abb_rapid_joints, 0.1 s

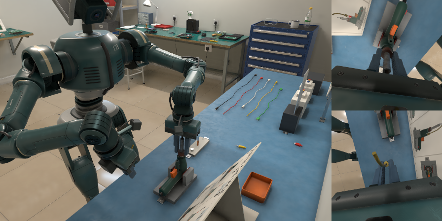R joints 64 43 -50 87 -89 97 -59, 508 -204 992, -5 41 -91, 99 13 1, 11. L joints 81 14 -83 77 -99 93 -9, 508 26 943, 0 0 -100, -95 -31 0, 26. Torso joints 405. Base. Camera 954 -526 1477, -61 64 -47, 73 69 0
T_ROB_R: MoveAbsJ [64.0,43.2,-49.7,86.6,-89.3,97.3,-59.4], vmax, fine, tool0;
T_ROB_R: g_MoveTo 10.6;
T_ROB_L: MoveAbsJ [81.4,13.8,-82.6,77.4,-99.5,93.1,-9.0], vmax, fine, tool0;
T_ROB_L: g_MoveTo 25.9;
Set_torso [405.3];
Set_base [0.0,0.0,0.0];

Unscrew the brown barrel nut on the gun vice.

T_ROB_R: g_MoveTo 0.0;
T_ROB_L: MoveAbsJ [80.6,13.6,-81.5,77.3,-100.5,93.9,18.9], vmax, fine, tool0;
T_ROB_L: g_MoveTo 0.4;
